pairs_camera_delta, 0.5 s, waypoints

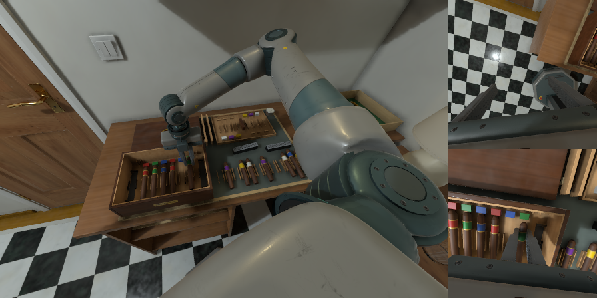R -142 53 663, 0 63 77, 98 -16 13, 18. L -557 177 282, 0 64 77, 80 -46 38, 128. Base. Head -37 50. Camera 1434, 0 -64 -77

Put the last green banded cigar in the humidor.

R: position x=+0 y=+13 z=+15 rotation rx=-0.1 ry=+0.0 rz=+0.0 grip=-2 | L: rotation rx=+0.0 ry=+0.0 rz=+0.0 | head pan=+0.1 tilt=+0.0
